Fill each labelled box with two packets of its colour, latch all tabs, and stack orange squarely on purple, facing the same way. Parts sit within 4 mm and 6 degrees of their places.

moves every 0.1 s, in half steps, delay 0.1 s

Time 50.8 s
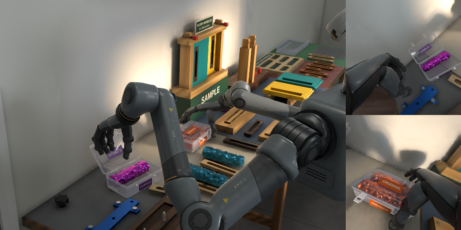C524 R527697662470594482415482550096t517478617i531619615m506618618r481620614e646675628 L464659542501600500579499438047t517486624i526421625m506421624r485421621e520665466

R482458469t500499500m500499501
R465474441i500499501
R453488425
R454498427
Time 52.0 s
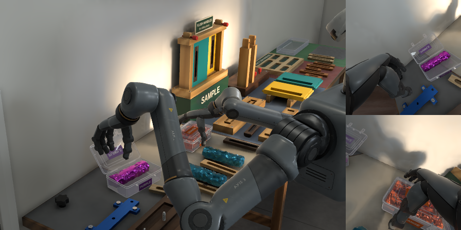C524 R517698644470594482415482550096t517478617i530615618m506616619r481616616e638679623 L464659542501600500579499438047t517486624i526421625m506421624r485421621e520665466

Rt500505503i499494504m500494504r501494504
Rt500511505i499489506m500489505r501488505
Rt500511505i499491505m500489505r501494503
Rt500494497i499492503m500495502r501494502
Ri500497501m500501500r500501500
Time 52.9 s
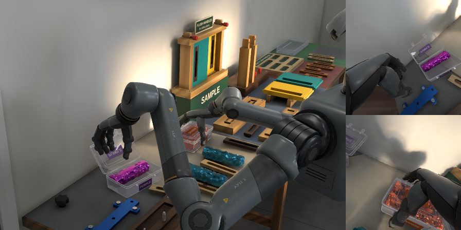C524 R517698645470594482415482550096t517480618i529606623m506606624r482608620e638679623 L464659542501600500579499438047t517486624i526421625m506421624r485421621e520665466

Rt501540504i498468504m500485501
hold
Ri497467504
Rt501537503i497466504m500484500r500492502
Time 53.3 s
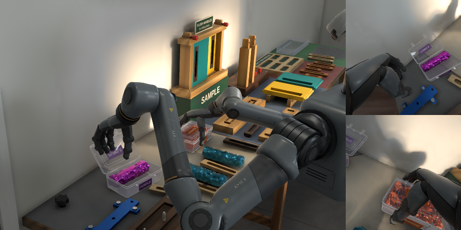C524 R517697644469594482415482550096t517486621i529606623m506604625r482606621e639679623 L464659542501600500579499438047t517486624i526421625m506421624r485421621e520665466

hold
Rt499528503i498472505m500486501r500493502
Rt498518502i498476505m500488501r500494502
R498502501t497509501i498480505m500490501r500498501
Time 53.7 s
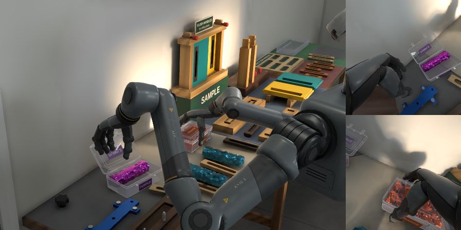C524 R517697644469593482415482550096t519488622i529609622m506607624r482608620e639679623 L464659542501600500579499438047t517486624i526421625m506421624r485421621e520665466

Rt498504501i499490504m500494501r500498501
Rt500499500i500499500m500499500r500499500
Rt500499500i500500499m500501500
Rt500500501i500502499r500501499
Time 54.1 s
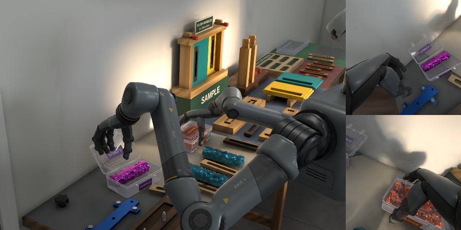C524 R516697645469594482415482550096t519486621i529609622m506607624r482609620e638679623 L464659542501600500579499438047t517486624i526421625m506421624r485421621e520665466

Rt500501501i500503498m500502499r500502499
Rt500501500i501506496m500503498r500503498
Rt500497498i501506495m500508494r499508495
Rt499491494i502515487m500510492r499512491
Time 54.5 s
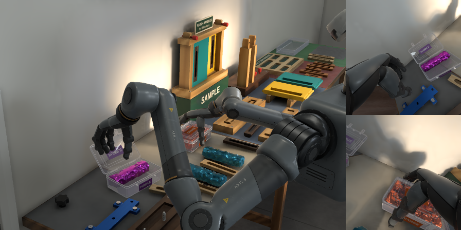C524 R517697644469594482415482550096t519481619i530611621m506610623r482611619e638679623 L464659542501600500579499438047t517486624i526421625m506421624r485421621e520665466

Rt498490494i501511490m500511492r499509493
Rt499494496i501506495m500505497r499506496
Rt499497498i500498502m500500501r500501500
Rt499498499i499495504r500498502
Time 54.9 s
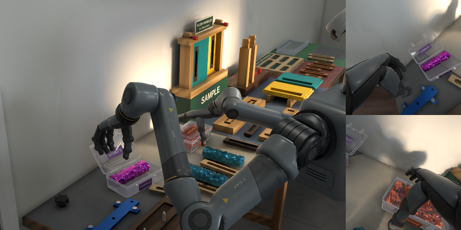C524 R516698645470594482415482550096t518476617i531624611m506621615r480622611e638679623 L464659542501600500579499438047t517486624i526421625m506421624r485421621e520665466

Ri499495504r500496503
hold
hold
R500476500t500506503i500497503m500495504r500496503
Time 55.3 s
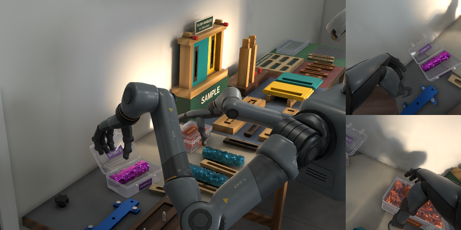C524 R516698645470594482415482550096t517475616i530618616m506619617r481619613e638679623 L464659542501600500579499438047t517486624i526421625m506421624r485421621e520665466

R504450502t500512506i499492505m500489507r501491506
R525436514i499488507m500488507r501488507
R548436529503504498500t500507503i499487506m500487504r501488505e531478529
R568442542502506496500t500504501i499489504m500487501r501488502
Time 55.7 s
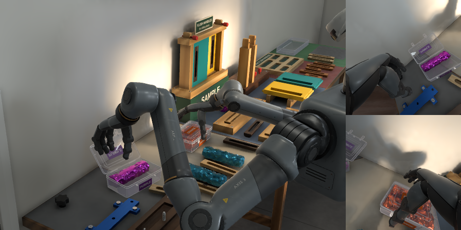C524 R518689646470594482415482550096t517484621i530611621m506610623r482611619e639677625 L463659542501600500579499438047t517486624i526421625m506421624r485421621e520665466

R581450550502506496500t500508502i499490502m500488500r501490501
R586458554504506495500t500510502i499491501m500488500r501488500
R585458552504506495500i499489500m500487500r501488500
R584458550504506495500i499488500m500488500r501488500
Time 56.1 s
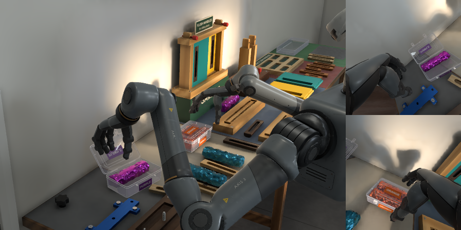C524 R535678656471595486417483554088t517492623i528597625m506595624r483597621e650673631 L464659542501600500579499438047t517486624i526421625m506421624r485421621e520665466

R585458552504508495500t500506500i499488500m500488500r501488500
R585458552504508495500t500511500i499489500m500495500r500495500
R583458553504506495500t500512500i500495500m500496500r500495500
R583458553504506495500t500512500i500496500r500496500
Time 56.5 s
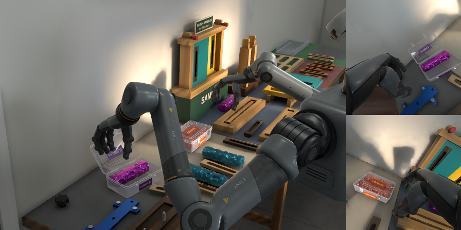C524 R553669667474596490420484558065t517501624i527583625m506581624r484583621e663669633 L464659542501600500579499438047t517486624i526421625m506421624r485421621e520665466

R581458550504506495500t500503500i500497500m500498500
R568464542502506496500t500515499i499489499m500494499r500498500
R552474531502504496500t499503500i500499500m500499500
R527486517t500512499i500496500m500497500
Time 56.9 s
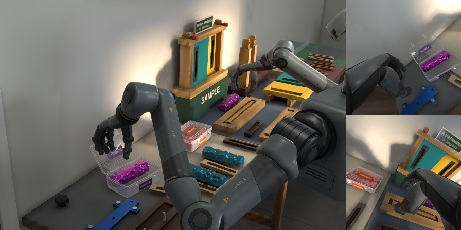C524 R570661677476597494422485561050t517511624i526577625m506579624r484580621e673664634 L464659542501600500579499438047t517486624i526421625m506421624r485421621e520665466

Rt500497500i501506500m500503500
Rm500502500
hold
Ri500501500 B500500501
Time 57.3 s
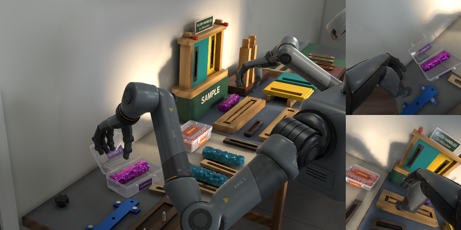C524 R574659680477597495422485561043t517518623i526577624m506578624r484580621e674663634 L464659542501600500579499438047t517486624i526421625m506421624r485421621e520665466

B503500509
B507500524
L497502500 B512500543
R493502500500500500500 L495504496 B516501558
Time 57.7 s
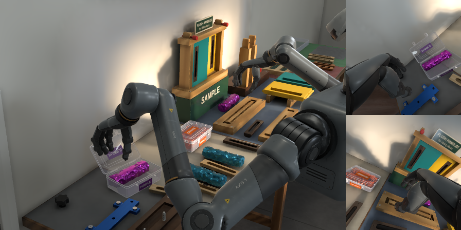C524 R569659679477597494421485559049t517514623i526579624m506579624r484580621e670663636 L463659539501600500580499440047t517486624i526421625m506421624r485421621e521665464

R493500497 B519501567
B519501569
R499500498 B519501566
B517501560
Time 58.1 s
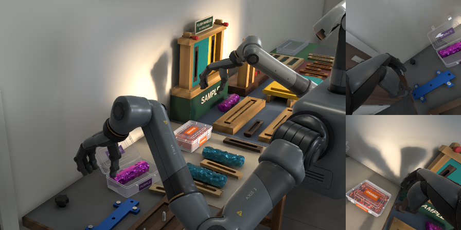C524 R534659670478597490411485544049t517514623i526579624m506579624r484580621e643663647 L456660512501600500590499456047t517486624i526421625m506421624r485421621e528665450

B514501550
R503500500 B510501534
R506498501 L503498500 B505500516
R508498504 L504496505
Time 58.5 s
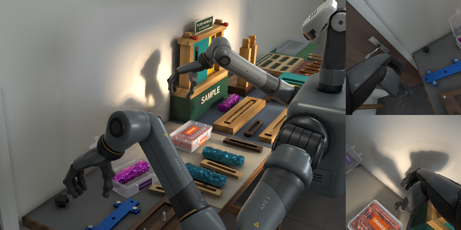C524 R508659658480597487406485529049t517514623i526579624m506579624r484580621e618663652 L455660490501600500596499471047t517486624i526421625m506421624r485421621e535665440

L504496505500502500500
hold
L497500500500500500500
hold
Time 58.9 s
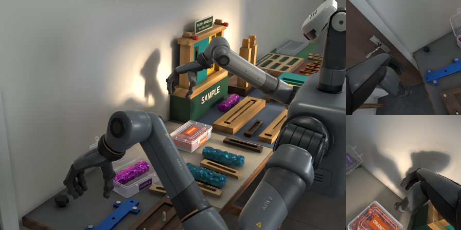C524 R508659659480597487406485529049t517514623i526579624m506579624r484580621e618663653 L455659491501600500595499470047t517486624i526421625m506421624r485421621e535665440

hold
hold
R525504517502502499500
R549510534503504498500
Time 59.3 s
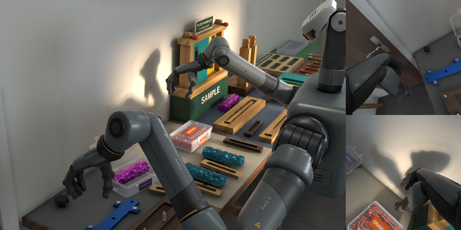C524 R508659659480597487406485529049t517514623i526579624m506579624r484580621e618663653 L455659491501600500595499470047t517486624i526421625m506421624r485421621e535665440

R570516548503506498500
R581518557503506498500
R582520562505506496500
R580520566505508496500
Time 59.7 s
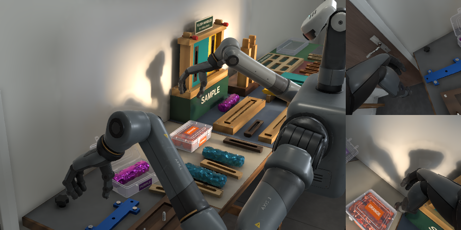C524 R521662668481598490407485532049t517514623i526579624m506579624r484580621e631664651 L455659490501600500596499470047t517486624i526421625m506421624r485421621e535665440

R575520569505508496500
R571522574505506496500
R568524579505506496500
R563524583504508495500
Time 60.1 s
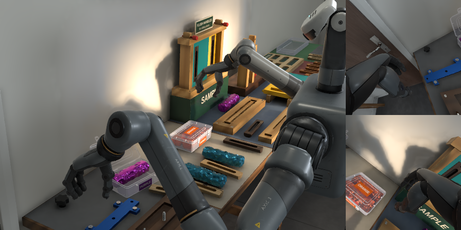C524 R538666683482598494408486537049t517514623i526579624m506579624r484580621e643665647 L455659490501600500596499470047t517486624i526421625m506421624r485421621e535665440

R557524585505508494500
R552524588506508495500
R549524591505508496500
R547524592505506496500
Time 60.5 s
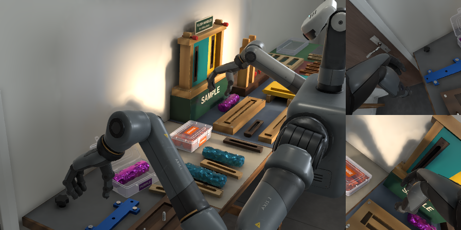C524 R551672702485599498410487541049t517514623i526579624m506579624r484580621e647664646 L455659490501600500596499470047t517486624i526421625m506421624r485421621e535665440

R545524593505506496500
R545524593505508496500
R545524593506508495500
R543524590506508495500
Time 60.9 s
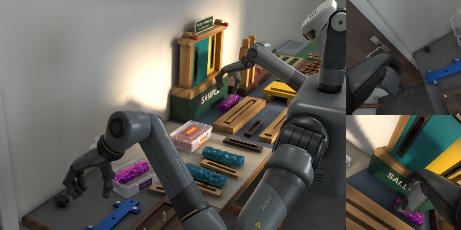C524 R560677719487599501411488545049t517514623i526579624m506579624r484580621e645661649 L455659490501600500596499470047t517486624i526421625m506421624r485421621e535665440

R535518576505506496500
R527514554503504498500
R514508529 L500500500
L500500500
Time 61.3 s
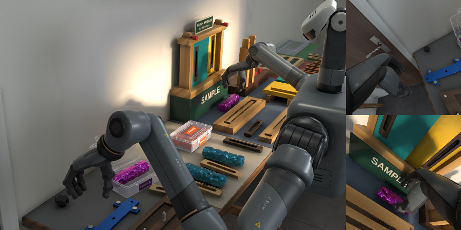C524 R568681737490599504413489549049t517514623i526579624m506579624r484580621e641658652 L455659491501600500596499470047t517486624i526421625m506421624r485421621e535665440

hold
hold
R494518502501500502500t500502500i500499500m500498500r500498500
R486536505502500503500t500505500i500497500m500499500
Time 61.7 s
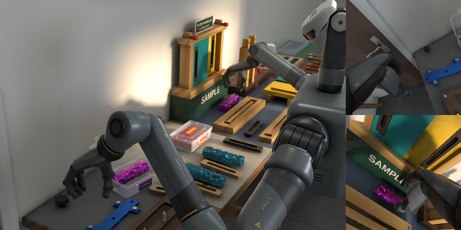C524 R569682739490599505414489549049t517514623i526579624m506579624r484580621e641657652 L455659491501600500596499470047t517486624i526421625m506421624r485421621e535665440

R483548507502500503500t500502500i500499500
R485550506502500503500t500506500i500497500m500499500
R491548504502500503500t500499500i500501500
R496540501
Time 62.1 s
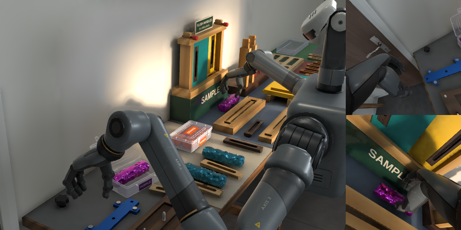C524 R566691741488599507414486549044t517517623i526577624m506578624r485578621e638661651 L455659491501600500596499470047t517486624i526421625m506421624r485421621e535665440

R496538501i500501500m500501500
R497532500
R497520500m500502501
R498508501
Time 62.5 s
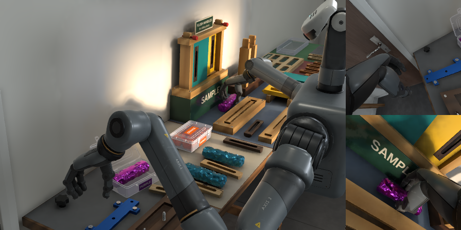C524 R566699741487599508414485549044t517516623i526578624m506576624r485578621e637664650 L455659491501600500595499470047t517486624i526421625m506421624r485421621e535665440

R498502501m500502501
Rm500502500
Rt500503500i500498500m500497500r500497500
Rt500505500i500496500m500494499r500495500
Ri500496500
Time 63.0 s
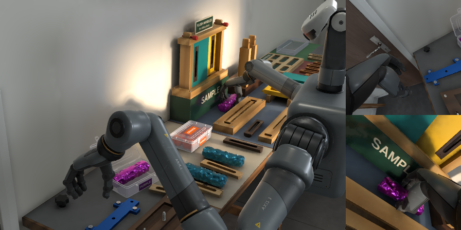C524 R566700741487599508414485549044t517516623i526577624m506577625r485577621e637664650 L455659491501600500595499470047t517486624i526421625m506421624r485421621e535665440

Rt500499500i500499500m500500499r500495500
Rt500504499m500499499r500496500
R500500500t500509499i500498500m500498500r500499500
R500498500t501513498i500495499r500499500
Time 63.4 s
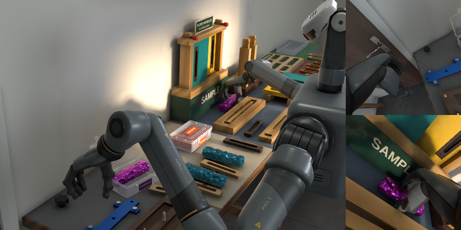C524 R566700741487599508414485549042t517517623i526575624m506574624r485572621e637664650 L455659490501600500596499470047t517486624i526421625m506421624r485421621e535665440

R502480499t500511499m500497500
R505460496t500511499i500494500m500495499
R514436485i500494500r500498499 L500500500
R518426467
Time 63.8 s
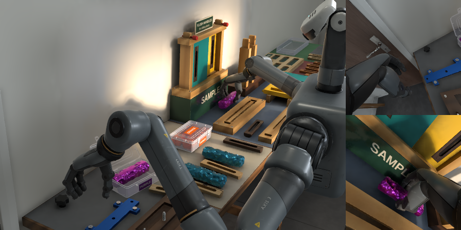C524 R566694740487599507414485549039t517519624i526575625m506574625r485573621e638663650 L455659491501600500596499470047t517486624i526421625m506421624r485421621e535665440

R496432441
R469450416500502500500
R444466402502504499500
R432474399
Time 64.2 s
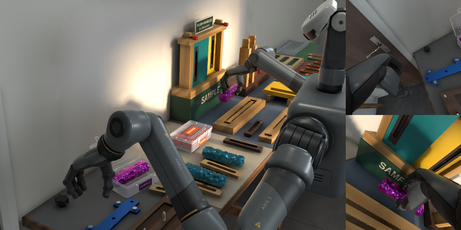C524 R564681726488599508415485550038t517519624i526574625m506574625r485572621e646663647 L455659491501600500596499470047t517486624i526421625m506421624r485421621e535665440

R428478397500502500500
R429478399500502500500
R429478399502504499500
R429478399
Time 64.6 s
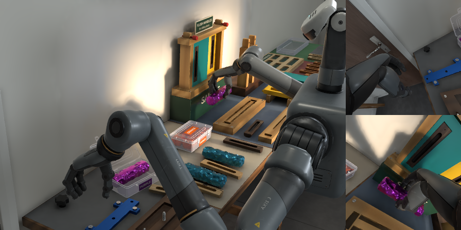C524 R548676704489599510416485551038t517519624i526574625m506574625r485572621e647667645 L455659491501600500596499470047t517486624i526421625m506421624r485421621e535665440

R429478399502502499500
R430478400502502499500
R432480399501504502500
R432482396501504502500
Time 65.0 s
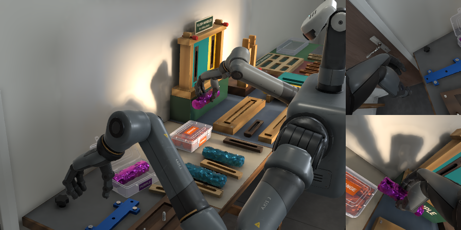C524 R533672683490599512417485553038t517519624i526574625m506574625r485572621e639668647 L455659491501600500596499470047t517486624i526421625m506421624r485421621e535665440

R434484395502502499500
R438488394502502499500
R441494392500502500500
R444498390500502500500
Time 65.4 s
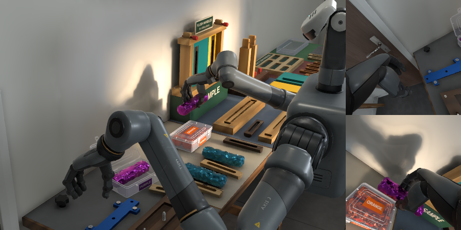C524 R519669660491599514418484555038t517519624i526574625m506574625r485572621e626668649 L455659491501600500596499470047t517486624i526421625m506421624r485421621e535665440

R446504388502502499500
R449508386502502499500
R454512385500504500500
R455516384500504500500e415506468
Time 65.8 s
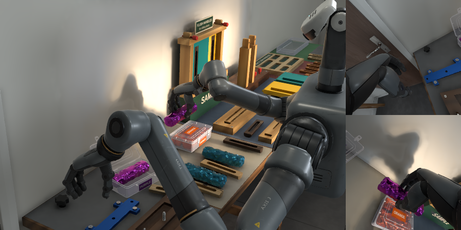C524 R508670636492598515419484557038t517519624i526574625m506574625r485572621e608670646 L455659491501600500596499470047t517486624i526421625m506421624r485421621e535665440

R457518386502502499500
R457518386502502499500
R458516385502502499500
R458516385502502499500
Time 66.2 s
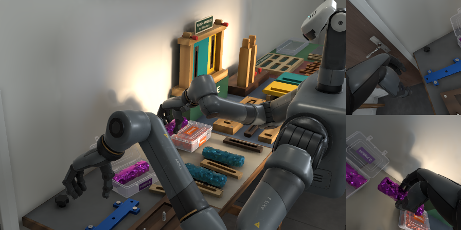C524 R499674614493598517421484559038t517519624i526574625m506574625r485572621e590672638 L455659491501600500596499470047t517486624i526421625m506421624r485421621e535665440

R458518385500502497500e423494432
R457518383499504498500e427488427
R455516384500504500500
R459516389
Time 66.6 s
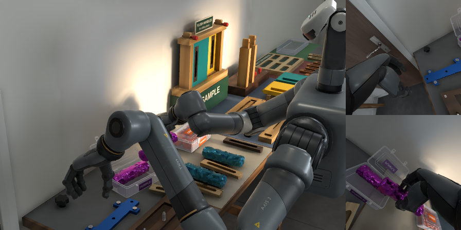C524 R489678586495598518422485561038t517519624i526574625m506574625r485572621e573671623 L455659491501600500596499470047t517486624i526421625m506421624r485421621e535665440

R466514406502502499500t501511498i500495499r500500501
R475510432
R487504465
R497502490r500498499
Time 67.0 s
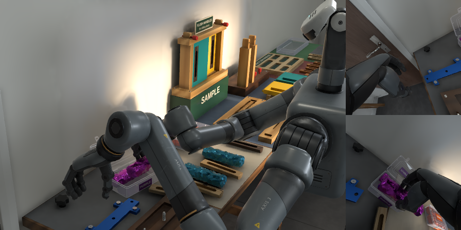C524 R482681568496598519423485562038t517519624i526574625m506574625r485573622e563668607 L455659490501600500596499470047t517486624i526421625m506421624r485421621e535665440

hold
hold
hold
R500498500
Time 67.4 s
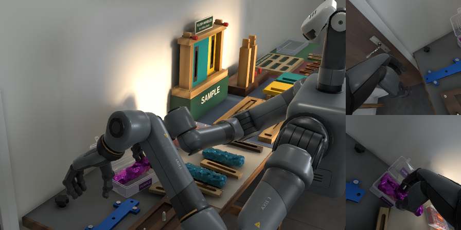C524 R482681568496598519423485562038t517519624i526574625m506574625r485572621e562668606 L455659491501600500596499470047t517486624i526421625m506421624r485421621e535665440

hold
R500496500 L502498499
R499498498
hold
R500500500
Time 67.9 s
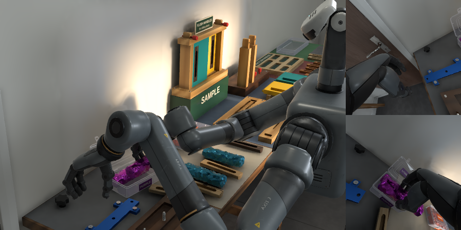C524 R482680568496598519423485562038t517519624i526574625m506574625r485572621e562668606 L455659491501600500596499470047t517486624i526421625m506421624r485421621e535665440

hold
R495506506
R485518516
R476528522
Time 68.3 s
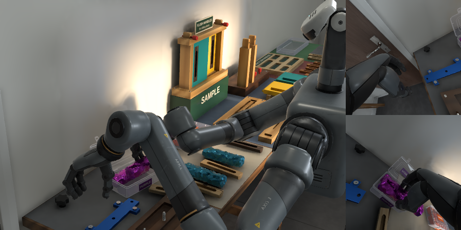C524 R481681568495598519423485562038t517519624i526574625m506574625r485572621e562668606 L455659490501600500596499470047t517486624i526421625m506421624r485421621e535665440

R477532519
R485530513e504500512
R493528507 L501500502
R496522501
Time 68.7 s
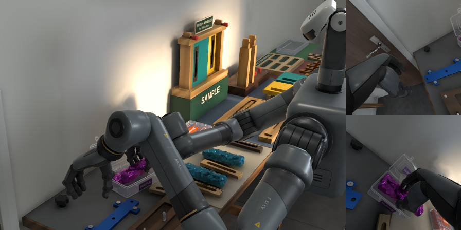C524 R477687572496598519423485562038t517519624i526574625m506574625r485572621e563668607 L455659491501600500596499470047t517486624i526421625m506421624r485421621e535665440

R495512494
R495504494495498506500
R500504500485498513500
R504504505483500515500
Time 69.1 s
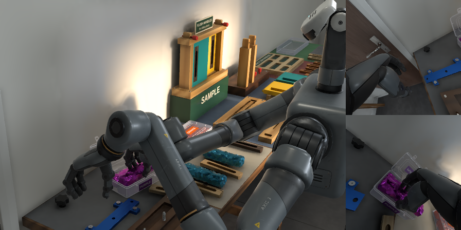C524 R476691571494598518423484561038t517519624i526574625m506574625r485572621e564669607 L455659491501600500596499470047t517486624i526421625m506421624r485421621e535665440

hold
R503500500497500502500
hold
hold
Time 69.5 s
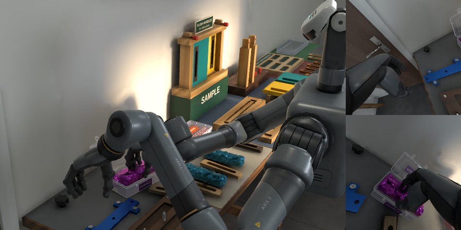C524 R476691572487599510424484563038t517519624i526574625m506574625r485572621e567672610 L455659491501600500596499470047t517486624i526421625m506421624r485421621e535665440

Rt500505499i500497499m500498499r500500501
R500500500t500499500i500499500m500499500r500499500
Ri500501500m500501500r500501500
Rt500499500i500502500m500502500r500502499
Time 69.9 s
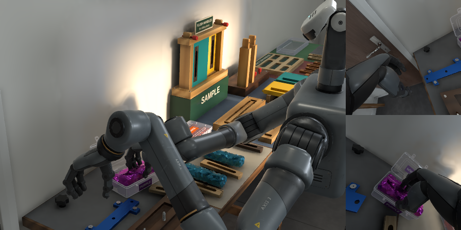C524 R476691572487599510424484563039t517519624i526574625m506574625r485573621e567672610 L455659491501600500596499470047t517486624i526421625m506421624r485421621e535665440

R500498500t500497500i500504500m500505500r500505500
Rt500492500i501509500m500509500r499510500 L500500500
Rt500487500i501513500m500513500r499514500
Rt500484500i502516500m500516500r498517500
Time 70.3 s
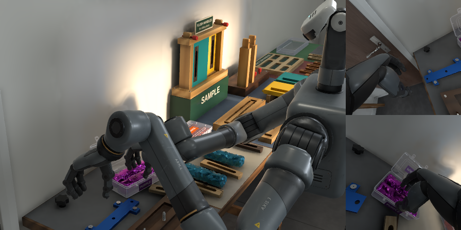C524 R476691571487599510424484563047t517515624i526578625m506578625r485577621e567672610 L455659491501600500596499470047t517486624i526421625m506421624r485421621e535665440

Rt500482500i501515500m500517499r498518500
Rt500482498i501514500m500518499r498517500
Rt500483496i502517496m500518498r499515498
Rt500482493i502517493m500518495r498516495
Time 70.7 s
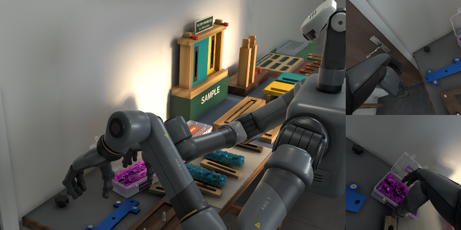C524 R476691571487599510424484563087t517494624i528598625m506599625r483599621e567672610 L455659491501600500596499470047t517486624i526421625m506421624r485421621e535665440

Rt500487494i501512494r499513495
Rt500493496i501508495
Ri501505496
hold
